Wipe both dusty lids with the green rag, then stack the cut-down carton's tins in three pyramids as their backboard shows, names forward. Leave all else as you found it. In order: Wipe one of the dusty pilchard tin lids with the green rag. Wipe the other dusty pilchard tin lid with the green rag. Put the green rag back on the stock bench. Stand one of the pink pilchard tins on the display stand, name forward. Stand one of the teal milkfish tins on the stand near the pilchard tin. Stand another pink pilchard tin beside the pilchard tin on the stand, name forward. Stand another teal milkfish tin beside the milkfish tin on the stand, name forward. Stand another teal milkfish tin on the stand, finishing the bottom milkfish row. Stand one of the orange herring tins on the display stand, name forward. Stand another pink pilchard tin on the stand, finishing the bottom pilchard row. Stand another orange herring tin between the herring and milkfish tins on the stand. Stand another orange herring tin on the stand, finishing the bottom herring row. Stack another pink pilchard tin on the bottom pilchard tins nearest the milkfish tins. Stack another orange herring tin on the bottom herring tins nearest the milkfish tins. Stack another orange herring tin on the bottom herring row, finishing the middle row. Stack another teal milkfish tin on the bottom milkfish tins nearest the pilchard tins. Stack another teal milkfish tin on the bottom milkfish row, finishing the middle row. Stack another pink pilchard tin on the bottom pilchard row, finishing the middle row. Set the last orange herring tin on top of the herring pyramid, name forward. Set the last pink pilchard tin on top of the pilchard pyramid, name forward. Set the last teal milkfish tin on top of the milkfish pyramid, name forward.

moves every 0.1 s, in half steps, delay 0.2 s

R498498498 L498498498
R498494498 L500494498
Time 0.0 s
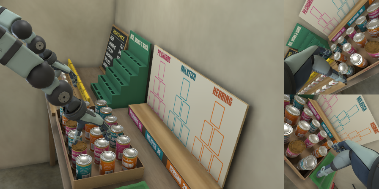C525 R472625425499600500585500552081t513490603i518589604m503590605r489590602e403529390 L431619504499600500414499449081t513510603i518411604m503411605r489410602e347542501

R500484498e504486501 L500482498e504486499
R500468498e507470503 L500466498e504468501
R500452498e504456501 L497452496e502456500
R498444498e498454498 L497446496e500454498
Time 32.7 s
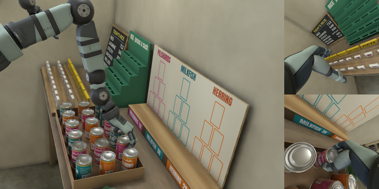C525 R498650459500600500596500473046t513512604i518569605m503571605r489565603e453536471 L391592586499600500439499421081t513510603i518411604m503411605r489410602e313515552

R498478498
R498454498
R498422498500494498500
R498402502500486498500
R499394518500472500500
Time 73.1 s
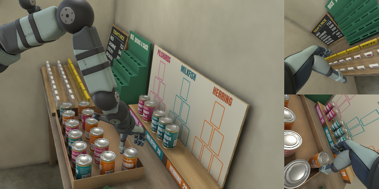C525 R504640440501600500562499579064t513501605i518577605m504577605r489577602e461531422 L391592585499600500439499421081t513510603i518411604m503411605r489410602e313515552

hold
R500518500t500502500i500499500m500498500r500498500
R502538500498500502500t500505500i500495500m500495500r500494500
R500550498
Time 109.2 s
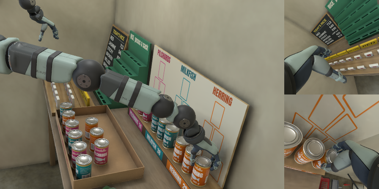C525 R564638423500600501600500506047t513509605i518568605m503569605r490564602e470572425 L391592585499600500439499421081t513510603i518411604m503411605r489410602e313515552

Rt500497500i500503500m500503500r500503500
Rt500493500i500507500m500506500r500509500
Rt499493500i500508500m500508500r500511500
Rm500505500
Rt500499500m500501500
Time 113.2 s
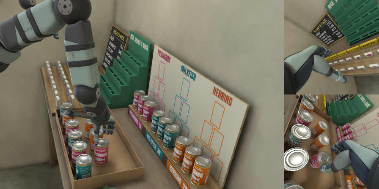C525 R478640451500600500528500596063t513501604i517577605m503577606r490577602e458527425 L391592585499600500439499421081t513510603i518411604m503411605r489410602e313515552

hold
R496520499500498498500t500504500i500497500m500497500r500496500
R498540498t500505500i500496500m500495500r500495500
R500548498t500505500i500496500m500495500r500495500
R500544500502500500500t500505500i500495500m500495500r500495500
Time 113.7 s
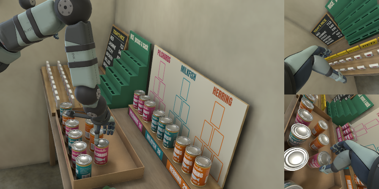C525 R478641451500600500527500596062t513502604i517576605m503577606r490577602e459528424 L391592585499600500439499421081t513510603i518411604m503411605r489410602e313515552

R498526500t499505500i500495500m500495500r500495500
R496508499t499505500i500495500m500495500r500495500
R496498499t499500500i501500500m500495500r500495500
Rt500508500i500496500m500498500
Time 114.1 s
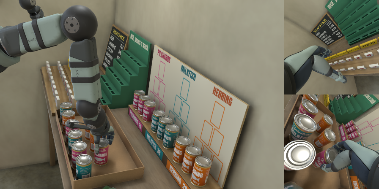C525 R479650451500600500527500596050t513508604i517571605m503570606r490570602e463536421 L391592585499600500439499421081t513510603i518411604m503411605r489410602e313515552

Rt502517498i500492499m500496499
Rt502525496i499487499m500494499
Rm501493498
Rt502524495i499486498m501491498r500498500
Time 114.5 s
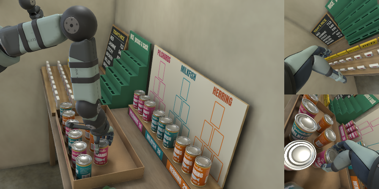C525 R479650450500600500527500596047t513509605i518569605m503569606r490565602e463536421 L391592585499600500439499421081t513510603i518411604m503411605r489410602e313515552

R498494500i500485498
R498476500r500498500
R498450500
R496416501500506498500
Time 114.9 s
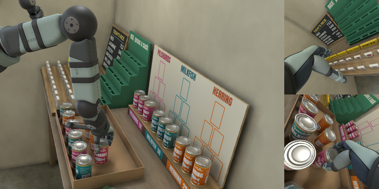C525 R479650450500600500527500596046t513511604i518569605m503569606r490564602e463536422 L391592585499600500439499421081t513510603i518411604m503411605r489410602e313515552

R496394503500512498500
R504390522500524500500
R515402544500534500500e438424559
R526430572500542500500e450450591
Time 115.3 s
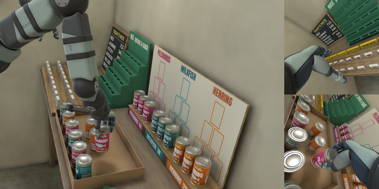C525 R479632451501600500533500594046t513511604i519569606m503569606r490563602e456523426 L391592585499600500439499421081t513510603i518411604m503411605r489410602e313515552

R535460595500544500500e462474607
R539476607500546500500
R539478609502546500500
R537478607502546500500
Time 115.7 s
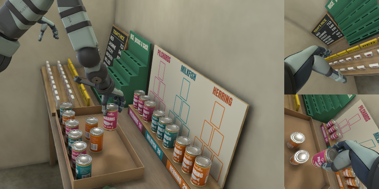C525 R485620467500600499559501581046t513511604i519569606m503569606r490563602e445511443 L391593586499600500439499421081t513510603i518411604m503411605r489410602e313515553

R537478607502546500500
R537476607502548498500e455518584
R539476607502548498500
R543478606502546500500
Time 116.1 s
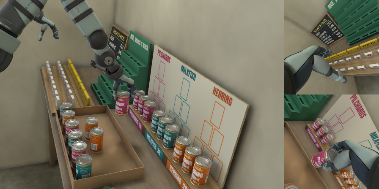C525 R492617487500600499580501560046t513511604i519569606m503569606r490563602e435511465 L391592586499600500439499421081t513510603i518411604m503411605r489410602e313515552

R548482601502540500500
R557488587502530498500
R566496567502520498500
R559500542502510500500
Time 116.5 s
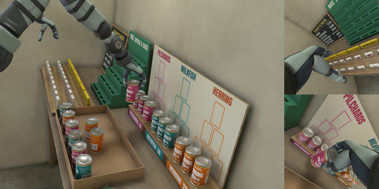C525 R503613513500600499596500530046t513511604i519569606m503569606r490563602e429517479 L391593586499600500439499421081t513510603i518411604m503411605r489410602e313515552

R545502522
R526498507
R510498500500500498500
hold
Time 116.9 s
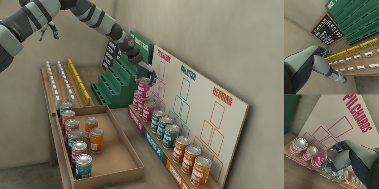C525 R514614521500600500597500523046t513511604i519569606m503569606r490563602e436527483 L391593586499600500439499421081t513510603i518411604m503411605r489410602e313515552

hold
hold
hold
hold
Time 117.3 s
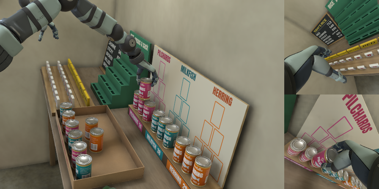C525 R515614521500600500597500523046t513511604i519569606m503569606r490563602e437528483 L391592586499600500439499421081t513510603i518411604m503411605r489410602e313515552

R498496498
R502498502
R514500508
R522504508500500502500
R522508506
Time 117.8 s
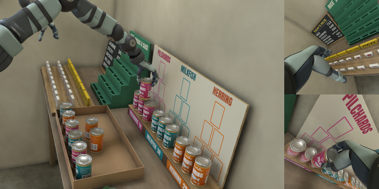C525 R516614522501600500597499523046t513511604i519569606m503569606r490563602e437529483 L391592586499600500439499421081t513510603i518411604m503411605r489410602e313515552

R513512504
R504514501
R498508500
R498502498
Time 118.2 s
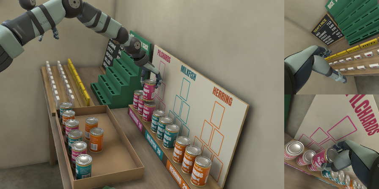C525 R520616524499600500597501523046t513511604i519569606m503569606r490563602e441533483 L391593586499600500439499421081t513510603i518411604m503411605r489410602e313515552

hold
hold
hold
R498500498
R498502498
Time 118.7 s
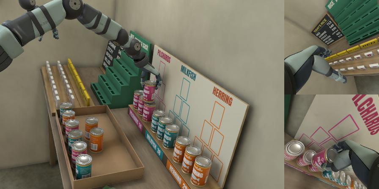C525 R520617524500600500597500523046t513511604i519569606m503569606r490563602e441534484 L391592586499600500439499421081t513510603i518411604m503411605r489410602e313515552

R498496498
hold
hold
hold
hold
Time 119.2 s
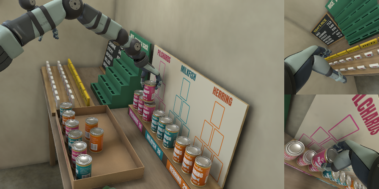C525 R520617524500600500597500523046t513511604i519569606m503569606r490563602e441534484 L391592586499600500439499421081t513510603i518411604m503411605r489410602e313515552

hold
Rt501520496i498487498m501492498
R498494498t500508499i499495499m500497499
Rt500499500i501500500m500501500
Ri501501500r500501500
Rm500501500r500502500
Rt500501500i500501500m500501500
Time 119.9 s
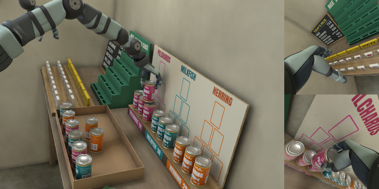C525 R520617524500600500597500523048t513509604i518570605m503570605r490563602e441534484 L391592586499600500439499421081t513510603i518411604m503411605r489410602e313515552

Rt500499500i500502500m500502500r500503500
Rt500494500i499507500m500505500r500507500
Rt500490500i499508500m500507500r500513500
Rt500493500i499505500m500505500
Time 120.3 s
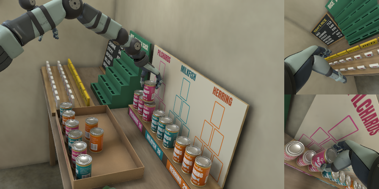C525 R520617524500600500597500523052t513508604i519572605m503572605r490566602e441534484 L391592586499600500439499421081t513510603i518411604m503411605r489410602e313515552

R497496496t500497500i499500500m500502500
R497476496t499501500
R493452495i500499500
R469442486500502500500
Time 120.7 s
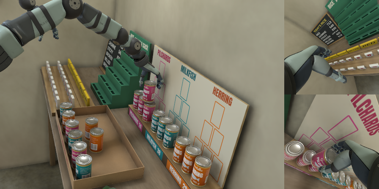C525 R520616524500600500597500523065t513500605i518578605m503578606r490578602e441534483 L391593586499600500439499421081t513510603i518411604m503411605r489410602e313515552

R439448471500510500500
R419476459502534500500
R409508450502560500500
R413536448500578500500
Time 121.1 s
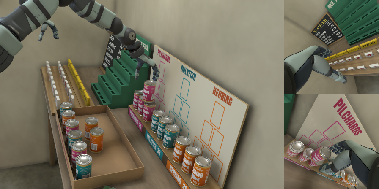C525 R512606520500600500598500517063t512501605i518577605m503578606r490578602e434524482 L391592586499600500439499421081t513510603i518411604m503411605r489410602e313515552

R423546450500588500500
R431552450500592500500
R433554448500592502500
R431552448500590502500
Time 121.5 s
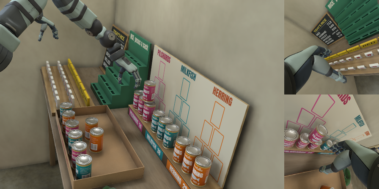C525 R495613509501600501592500461063t512501605i518577605m503578606r490578602e423521486 L390593586499600500439499421081t513510603i518411604m503411605r489410602e313515552

R431552448500590500500
R431552448500592500500
R431552448500590500500
R431552448500580500500
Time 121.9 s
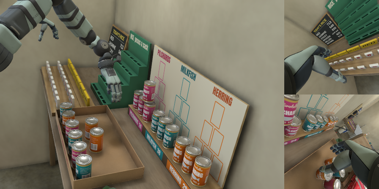C525 R480624499500600500549500413063t512501605i518577605m503578606r490578602e424526490 L391592586499600500439499421081t513510603i518411604m503411605r489410602e313515552

R433554448500568500500
R449548459500544500500e540520484
R469540475500520500500
R484524489
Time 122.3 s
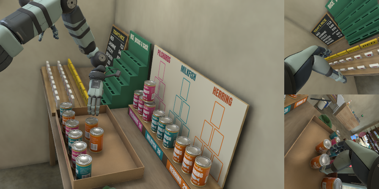C525 R466635488501600500496500400063t512501605i518577605m503578606r490578602e435531486 L391593586499600500439499421081t513510603i518411604m503411605r489410602e313515552

R493512495
hold
hold
R500498498
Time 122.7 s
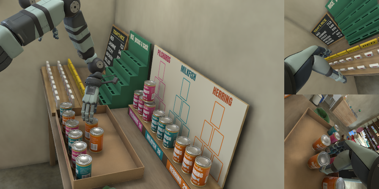C525 R463640486501600500492500400063t512501605i518577605m503578606r490578602e438533485 L391592586499600500439499421081t513510603i518411604m503411605r489410602e313515552

hold
R500500498t500501500i500499500m500499500r500498500
R502516500502502502500t500504500i500496500m500495500r500495500
R504536499t500505500i500496500r500495500
R502548500i500495500m500495500r500495500
R500546500t500504500i500495500m500495500r500495500
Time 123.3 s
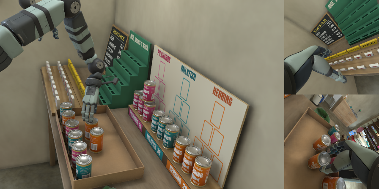C525 R464641487500600500491500400061t512502605i518576605m503576606r490576602e439534485 L391592586499600500439499421081t513510603i518411604m503411605r489410602e313515552

R500528500t500504500i500495500m500495500r500495500
R498510498t500504500i500495500m500500499r500495500
Rt500504500i500495500m500501500r500495500
Rt500503500i500498500m500498500r500496500
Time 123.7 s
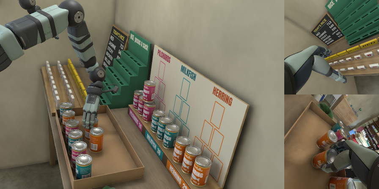C525 R464650487500600501491500400050t512507605i518570605m503570606r490569602e442541487 L391593586499600500439499421081t513510603i518411604m503411605r489410602e313515552

Rt501512499i500494499m500495499
Rt501521497i499489499m500493499
Rt501523496i499488498m500493499
Rt501524496i499486498m501491499r500496499
hold
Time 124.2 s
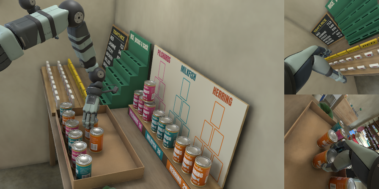C525 R464650487500600501491501400045t513510604i518568605m503569605r490565602e442542487 L391592586499600500439499421081t513510603i518411604m503411605r489410602e313515552

hold
R500498498t501524495r500497500
R501498496
hold
R500500498
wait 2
R498474498
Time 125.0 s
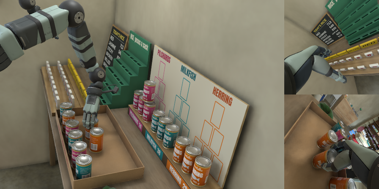C525 R464650487500600501491501400045t513510605i518567605m503569605r489564602e442542487 L391592586499600500439499421081t513510603i518411604m503411605r489410602e313515552

R498446498
R498412498500494500500
R501392494500484500500
R523390479500468500500
